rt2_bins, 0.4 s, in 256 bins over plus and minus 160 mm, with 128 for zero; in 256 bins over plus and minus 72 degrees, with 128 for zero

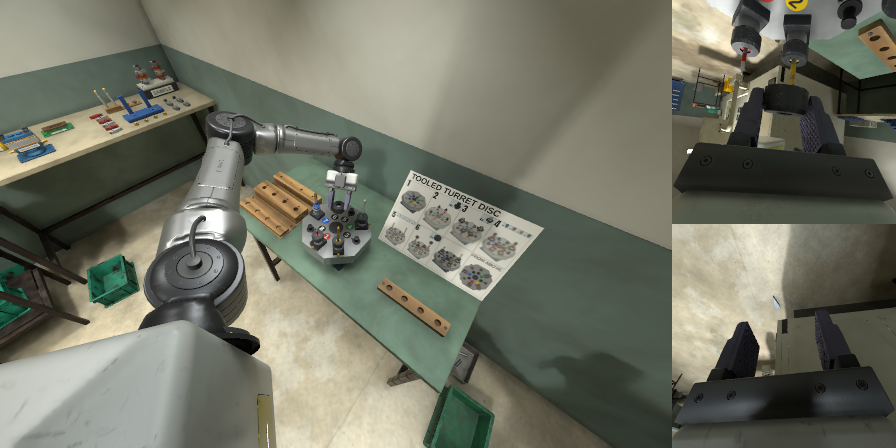R 322 -411 401, 0 0 -100, 62 -79 0, 61. L 315 558 237, -30 -57 -77, 89 -46 0, 41. Base. Head 75 52. Camera 179 73 769, 16 60 -78, 97 -25 0

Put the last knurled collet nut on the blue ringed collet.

0 128 128 128 128 128 128 91 112 155 131 128 128 177 252 128 128 128 128 128
